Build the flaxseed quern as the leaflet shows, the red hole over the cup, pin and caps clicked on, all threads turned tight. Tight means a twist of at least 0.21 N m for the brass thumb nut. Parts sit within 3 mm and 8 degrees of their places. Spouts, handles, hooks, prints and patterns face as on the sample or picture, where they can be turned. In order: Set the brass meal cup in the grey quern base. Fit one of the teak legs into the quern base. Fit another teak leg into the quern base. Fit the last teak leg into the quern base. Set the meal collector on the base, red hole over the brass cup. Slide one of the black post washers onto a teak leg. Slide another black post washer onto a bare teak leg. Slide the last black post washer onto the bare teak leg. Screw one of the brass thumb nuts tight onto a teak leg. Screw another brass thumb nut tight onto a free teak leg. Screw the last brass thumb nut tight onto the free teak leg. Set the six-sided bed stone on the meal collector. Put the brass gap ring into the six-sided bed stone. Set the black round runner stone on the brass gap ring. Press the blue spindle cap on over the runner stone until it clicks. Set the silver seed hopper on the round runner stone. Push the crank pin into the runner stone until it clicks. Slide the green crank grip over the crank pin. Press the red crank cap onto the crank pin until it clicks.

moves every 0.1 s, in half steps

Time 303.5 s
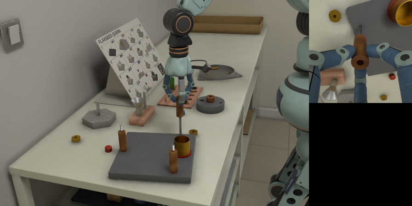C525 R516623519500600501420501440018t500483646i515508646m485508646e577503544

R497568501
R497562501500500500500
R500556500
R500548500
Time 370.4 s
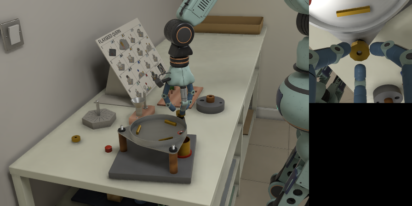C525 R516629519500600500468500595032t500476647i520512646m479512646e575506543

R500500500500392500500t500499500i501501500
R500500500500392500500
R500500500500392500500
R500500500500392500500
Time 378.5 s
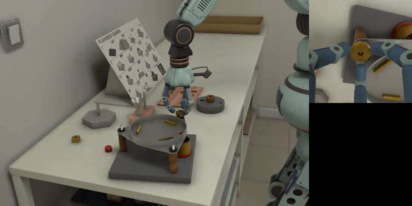C525 R516630519500600500455500411033t500475646i521512647m479512647e574506543

R500500500500394500500
R500500500500392500500
R500500500500392500500
R500500500499392502500
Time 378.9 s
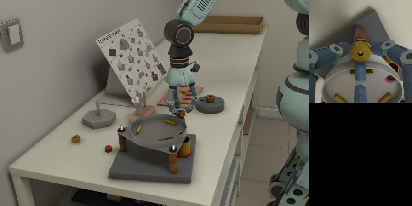C525 R516630519500600500543500410033t500475646i521512647m479512647e574506543

R500500500499390502500
R500500500500390500500
R500500500502394501500
R500500500502392501500
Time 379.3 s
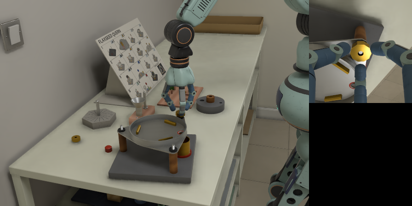C525 R516630519500600500595500470033t500475646i521512647m479512647e574506543

R500502500500398500500i499500500m501500500
R500512500500422500500t500503499i494497498m506497498
R499520502500452500500t500504501i496497500m504498500
R500516500500484500500i496497500m504498500
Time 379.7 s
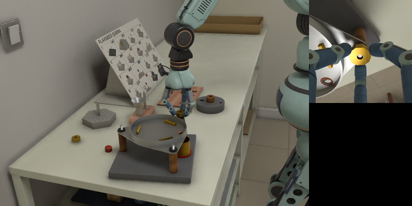C525 R516632519500600500598500518028t500477646i519511646m481511646e573507543

R498506499500514500500t500499500i500499500m500499500
R500502500500554500500t500504497i492496496m508495496
R500502500500588500500t500510495i485492492m514491492
R497502501500602500500t500514494i481490490m518489490
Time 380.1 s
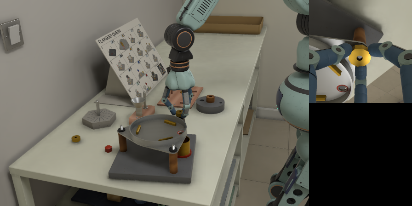C525 R516633519500600500596500474025t500479646i518510646m483511646e573508543

R497500501500602500500
R497500501500604500500m517488490
R497500501500604500500
R497500501500604500500
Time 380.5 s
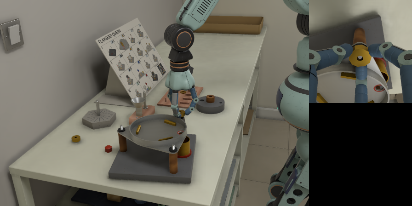C525 R516633519500600500550500413024t500480646i517510646m484512645e573508543

R497500501500604500500m516488491
R499502502500604500500i481492490m514486491
R499502502500606500500m511484492
R501502503501604498500
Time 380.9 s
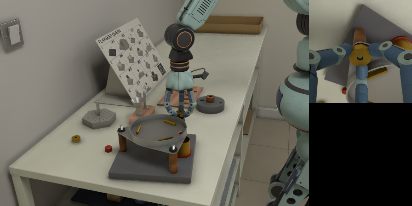C525 R516633519500600500474499403024t500479646i518510646m484511646e573508543

R501500503501604498500
R499500502501604498500m515487490
R499500502500604500500
R501500503500602500500
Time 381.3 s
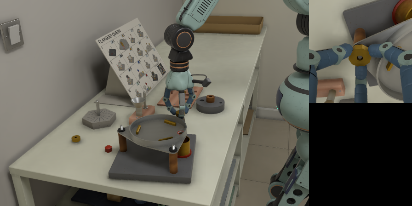C525 R516633519500600500414500449024t500479646i517511646m483511646e573508542

R501500503500602500500
R501500503500604500500
R501500503500602500500
R501502503501604498500i480495491m514485491
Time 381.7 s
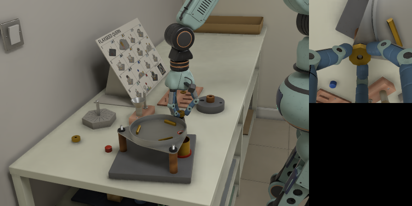C525 R516633519499600499403499523024t500479646i519506645m485513645e573507543

R502504501501604498500
R502504501501606498500t500513494i479497491m512484491
R502500501501602498500i481494491
R502502501501602498500
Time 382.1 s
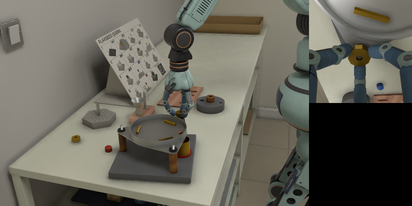C525 R516633519500600500447500585024t500479646i515511645m482509646e573508543

R503502499500604500500i484492491m516487490
R503500499500606500500
R503502499500604500500
R503502499500602500500
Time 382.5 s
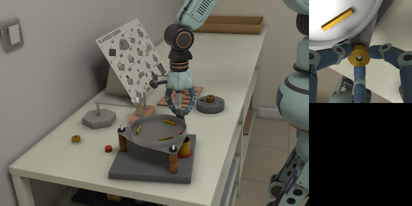C525 R516633520500600500524500597024t500479646i515511645m482509646e573508543

R501500498500604500500i485491492m516488491
R501502498500602500500
R501502498500594500500
R499500497500560500500
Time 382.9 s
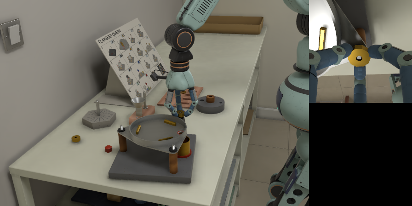C525 R516633520500600500581500558024t500479646i515511645m482509646e573508543

hold
Ri485490492m517488490
hold
R499498497t500510495i489493494m513491493
R499486497500492500500t500503498i496497498m504497498
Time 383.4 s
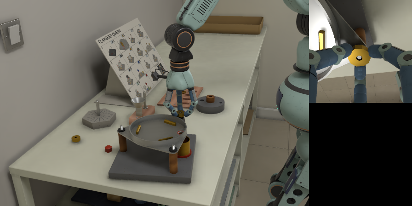C525 R516633520500600500584500555025t500478646i516511646m482510646e573508543

R499476497500478500500t500499500i501501500m499500500
R498476499500450500500t500498500i502502500m498501500
R500486500500422500500
R500498500500408500500i504501500m497502500
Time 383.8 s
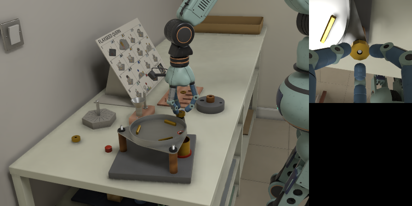C525 R516629520500600500559500580028t500477646i518512646m481510646e575506543

R498500499500408500500t500498500i504501500m498502500
R500500500500408500500t500498501i503500501
R502502501500410500500i502500501
R500502500500410500500
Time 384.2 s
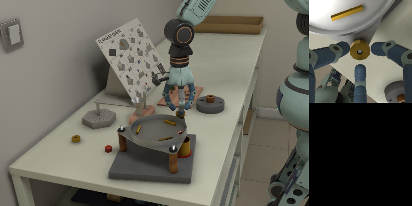C525 R516630520500600500486500599034t500474647i521513647m479512646e575506543

R500500500500408500500i501500500m499501500
R500500500500406500500
R500502500500410500500t500501499i499499499m500500501
R500514500500430500500t500505498i494496498m505497498
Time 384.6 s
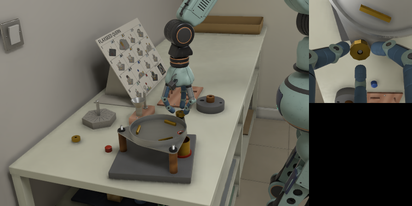C525 R516630519500600500432500573035t500474647i522513646m478513646e575506543

R500526500500456500500t500505500i496498500m503498500
R500520500500484500500m504498500
R500506500500514500500t500498501i502501501m502499501
R500502500500552500500t500501500i499500500m501500500
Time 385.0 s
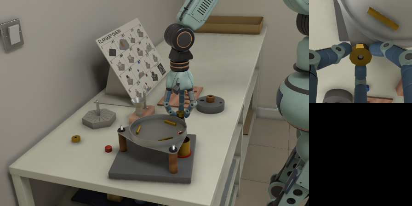C525 R516633519500600500425500567029t500477647i520511647m482511647e573508543

R498502499500584500500t500507497i492495497m506496497
R498502499500598500500t500514494i484491492m513492492
R500500500500598500500t500516493i481490490m517489490
R500500500500598500500m517489490
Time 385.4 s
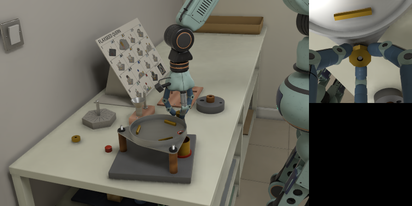C525 R516633519500600500478500598025t500479646i518509646m483511645e573508542

R500496500500592500500t500509497i488495495m510493495
R500484500500552500500t500502499i496499499m503497499
R500472500500502500500t500498500i500501500m498500500
R500474500500458500500t500497500i501502500m497500500
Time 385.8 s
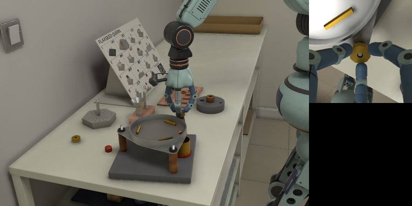C525 R516630519500600500512500599026t500479646i518509646m483511646e574507543

R502488501500428500500t500497500i502501500
R500502500500414500500t500497500i503502500m497501500
R500502500500414500500t500498500i502502500m497501500
R500500500500414500500i502502500
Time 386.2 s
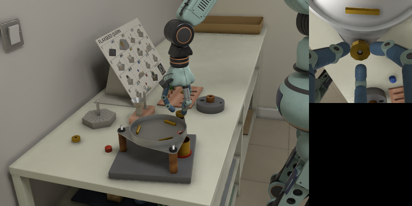C525 R516630519500600500451500587033t500475646i521511646m479513646e575506543

R500502500500416500500i499501500
R500514500500434500500t500504499i494497498m505497499
R500526500500456500500t500504500i496498500m502498500
R500520500500486500500m502498501
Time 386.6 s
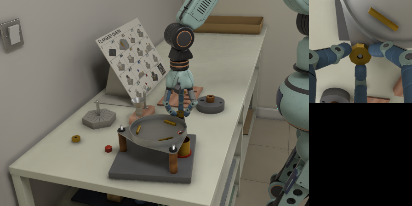C525 R516633519500600500419500559028t500477646i519511646m481511646e573507543

R500508500500514500500t500499501i502501501m498501501
R500502500500550500500t500504498i494497497m506497497
R499502502500582500500t500510495i487493493m513493493
R499500502500596500500t500513494i483491491m516491492
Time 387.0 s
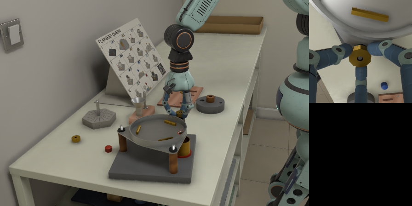C525 R516633519500600500453500588026t500479645i520507645m483512645e573508542

R502500501500598500500t500508497i487496495m510492495
R500498500500598500500t500509497i484498494m509489495
R498498499500594500500t500510496i480499492m509487494
R498500499500560500500t500512495i478499491m509484493
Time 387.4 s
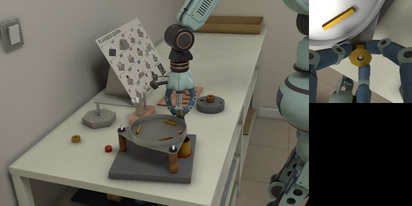C525 R516633519500600500518500598025t500479646i521505645m487515645e573508542

Ri478500491m508482492
Rm507481493
Ri477501491m506480493
R497496501t500509496i484497493m507487494
R497484501500494500500t500503499i494500499m502495499
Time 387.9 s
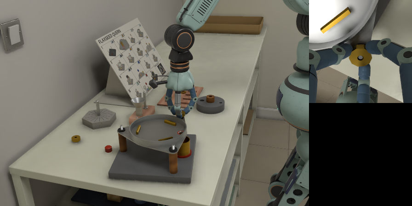C525 R516633519500600500522500598025t500479646i520505645m487515645e573508542

R497474501500484500500t500499500i501501500m499501500
R497474501499464502500t500498500i502501500m498501500
R500486500500446500500
R502500501500438500500i502503501m496500501
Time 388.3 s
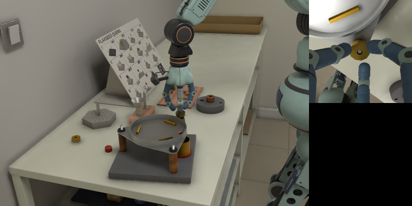C525 R516629520500600500501500600028t500477646i521506645m486515645e574506543

R500502500500436500500t500498500i501505501m495498501
R500502500500436500500i500505501m494498502
R500502500500436500500t500498501i500504501m496498501
R500500500500436500500m497499501
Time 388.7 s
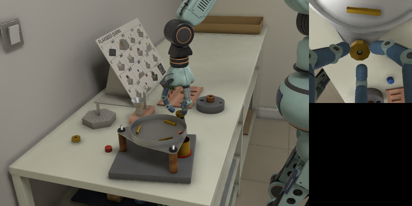C525 R516630519500600500450500586033t500475646i522511647m480513647e574506543

R500502500500438500500i498501500m500498500
R498514499500448500500t500504499i494497498m505496498
R500526500500460500500t500505500i495498500m504497500
R500520500500484500500t500505500i496498500m504498500
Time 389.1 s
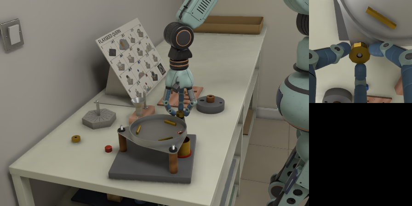C525 R516632519500600500422500563029t500476646i519511646m481511646e573508543

R500506500500510500500t500501500i499499500m501499500
R500502500500550500500t500513494i484490491m516491491
R500502500500584500500t500524486i470483479m529483479
R498502499500598500500t500530481i463481470m534477470
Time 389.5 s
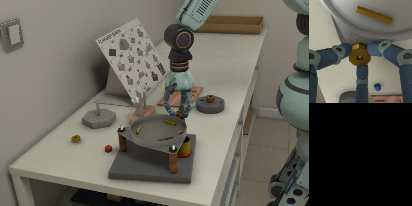C525 R516633520500600500443500582024t500479646i519507646m486513645e573508543

R497500498500602500500i462484471m530475473
R496498500500602500500i459487470m523472476
R497498501500598500500i457491470m519468477
R502496501500562500500i461496474m518465476
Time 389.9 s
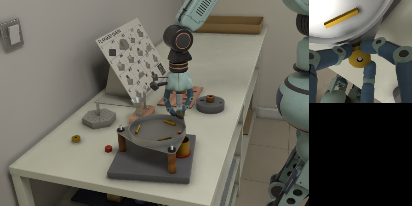C525 R516634519500600499504501600023t500480645i518498643m495519642e572508543

Rt501528483i462500476m516461475
R501496503t501528483i461503476m515459474
Rt501528483i460504476m515458474
R501494503t501521489i467502483m517466478
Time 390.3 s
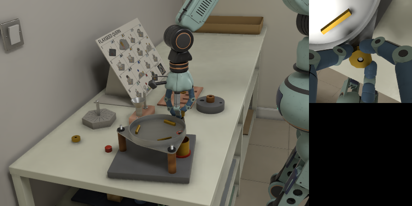C525 R516634519500600499522501598023t500480645i518497643m496520642e572508543

R501482503502494501500t500508497i489499496m508488495
R499470502502484501500t500499500i501500500m499501500
R500470500500470500500t500497500i502501500m497502500
R500480500500458500500t500498499i501501499
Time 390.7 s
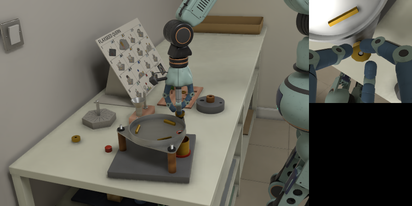C525 R516629520500600500505500600026t500478645i519497644m494521643e574506543

R502498501500450500500t500498500i504505501m493500501
R500502500500448500500t500499501i503510502m490496503
R500500500500450500500t500498501i502512502m490495503
R500500500500450500500t500498501i501510502m491495502
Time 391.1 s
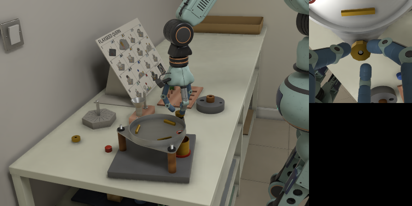C525 R516629520500600500467500594031t500476646i522507645m484517645e574506543

R500502500500448500500t500498501m493496502
R500502500500448500500i500504501m495497501
R500500500500448500500m497498501
R500502500500450500500i499501500m500498500
